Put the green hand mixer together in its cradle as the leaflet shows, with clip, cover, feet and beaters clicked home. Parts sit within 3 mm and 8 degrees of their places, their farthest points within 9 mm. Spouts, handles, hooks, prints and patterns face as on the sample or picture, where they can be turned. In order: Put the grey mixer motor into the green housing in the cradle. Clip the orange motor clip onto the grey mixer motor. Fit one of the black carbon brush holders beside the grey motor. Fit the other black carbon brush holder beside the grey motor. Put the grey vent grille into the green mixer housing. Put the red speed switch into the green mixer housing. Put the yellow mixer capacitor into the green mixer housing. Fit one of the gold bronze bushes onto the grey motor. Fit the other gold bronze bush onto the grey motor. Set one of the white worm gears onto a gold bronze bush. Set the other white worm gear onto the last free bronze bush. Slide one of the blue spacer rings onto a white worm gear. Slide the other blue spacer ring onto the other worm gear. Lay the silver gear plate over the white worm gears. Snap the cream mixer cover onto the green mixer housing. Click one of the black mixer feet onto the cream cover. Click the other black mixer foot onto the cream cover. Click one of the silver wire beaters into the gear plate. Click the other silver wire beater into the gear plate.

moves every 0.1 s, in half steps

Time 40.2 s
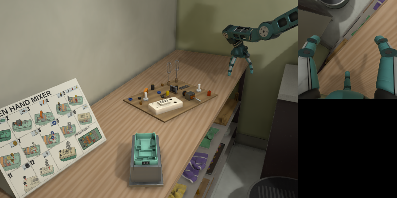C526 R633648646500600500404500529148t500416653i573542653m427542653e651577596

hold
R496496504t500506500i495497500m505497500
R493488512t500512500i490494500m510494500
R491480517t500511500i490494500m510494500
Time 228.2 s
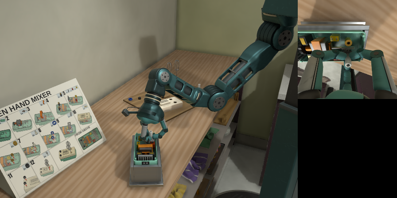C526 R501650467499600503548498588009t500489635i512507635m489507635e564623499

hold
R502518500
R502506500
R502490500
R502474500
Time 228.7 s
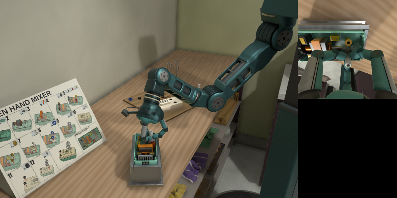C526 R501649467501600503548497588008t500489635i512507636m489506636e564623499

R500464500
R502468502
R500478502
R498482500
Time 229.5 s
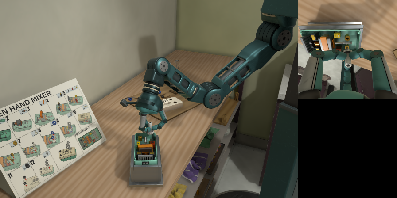C526 R500640467501600503550497587008t500489635i512507636m489506636e560619498

R478496499500512500500
R474500500500514502500
R472500500500514502500
R472500500500514502500
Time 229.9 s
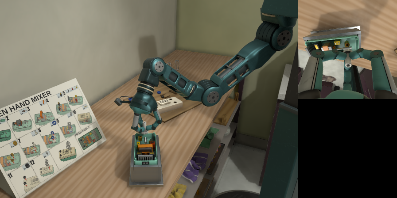C526 R494640467501600503558497581008t500489635i512507636m489506636e558616497

R476502500500512502500
R480504501500510502500
R488508501500506502500
R494514500
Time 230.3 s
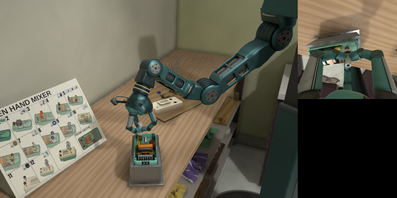C526 R490641467500600503563497578008t500489635i512507636m489506636e557614497

R500516500
R502514500
hold
hold
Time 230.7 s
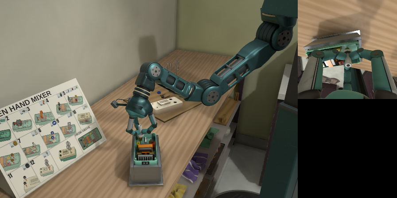C526 R490643467500600503563498578008t500489635i512507636m489506636e557615497

hold
R498508500498502498500
R498516500498502496500
R500520500
R500522500
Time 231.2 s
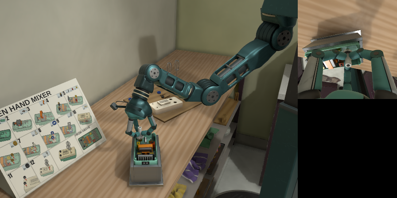C526 R490646467502600502563497577008t500489635i512507636m489506636e557615498

R500524500
R502530500
R500532500
R500528500
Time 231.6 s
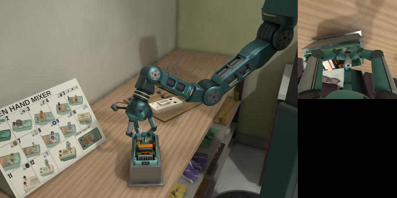C526 R490647467500600502563498577008t500489635i512507636m489507636e558616498

hold
hold
R502526500
R500532500
R500538500
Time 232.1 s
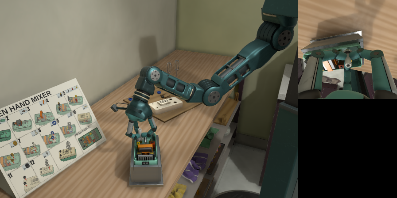C526 R490647467500600502563498577009t500489635i512507635m489507635e558616498

R500542500
R500548500
R500544500
hold
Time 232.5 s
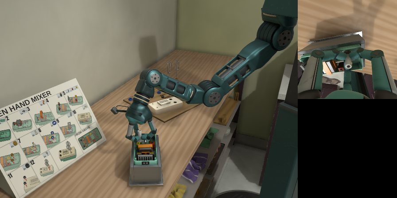C526 R490650467500600502564498577009t500489635i512507635m489507635e559617498

hold
R502542500
R502546500
R502548502
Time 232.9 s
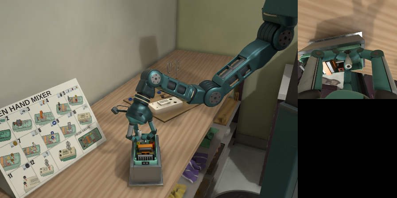C526 R490650467499600503563499577009t500489635i512507635m488507635e559617498

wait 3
R502548502
hold
hold
R502536502
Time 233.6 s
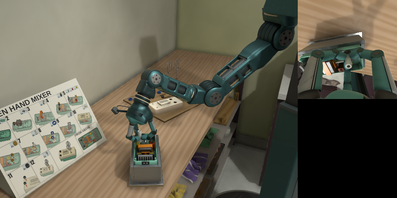C526 R490650467498600503563499577009t500489635i512507635m488507635e559617498

R502524502
R502512502
R502500502t500517486i477487478m523487478
R502498502t500506496i491495494m509495494
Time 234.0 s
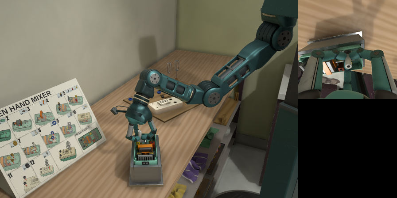C526 R490650467501600503563497577008t500489635i512507636m489507636e559617498

Rt500499500i500500499m501500500
Rt500498500i501501500m499500500
Rt500498500i502501500m498501500
Rt500498500i502501500m498501500
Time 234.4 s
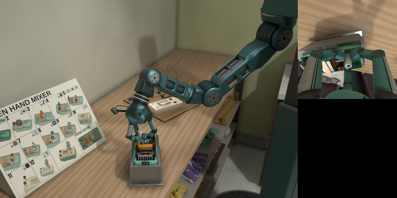C526 R490650467502600502563497577012t500487635i513508636m488507636e559617498

Rt500498499m498501499
hold
Rt500499500
hold
hold
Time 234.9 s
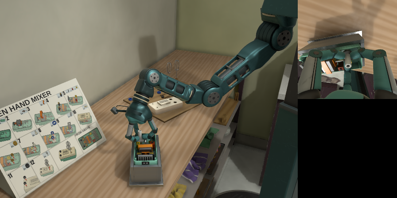C526 R490650467502600502563497577015t500485635i515508636m486508635e559617498

R500490500
R500478500
R500466500t500499500
R502462500t500498501m499500501
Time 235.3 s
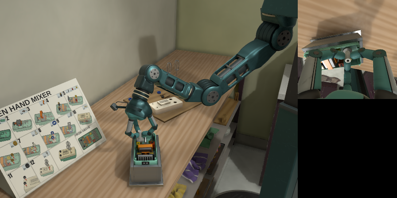C526 R490645467501600502563497577016t500484635i515508636m486508635e558616498

R500466500498500502500
R500476502496500502500t500499501i500500501
R502488502496500502500
hold
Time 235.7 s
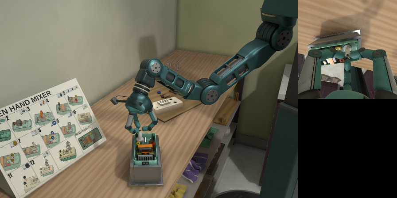C526 R490640467500600500563500577017t500483636i515509637m486508636e557615498

hold
Rt500502500i497499500m502499500
Rt500505501i495497500m504498501
Rt500505500m504498500
Rt500504500i495497500m504498500
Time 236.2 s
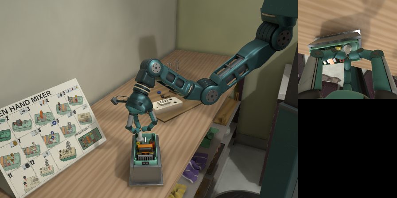C526 R490640467500600500563500577011t500486637i512507637m488507637e557615498

Rt500505500i495497500m505497500
Ri495497500
Rt500505500i495497500m505497500
Rt500503500i498499499m502499499
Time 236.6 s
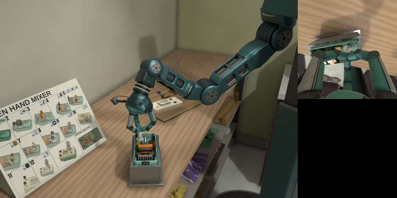C526 R490640467500600500563500577000t500491637i507504638m492504637e557615498

Rt500503498i496498497m504498497
R500508500i495497496m505497496
R500516500t500503498
R500522500
R500530500
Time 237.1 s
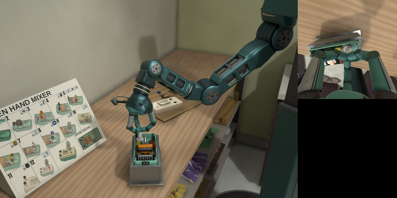C526 R490641467499600500563501577000t500492636i506504637m493504637e557615498

R500536500
R500540500t500505498i493496496m507496496
R502538500t500506497i491495495m509495495
hold
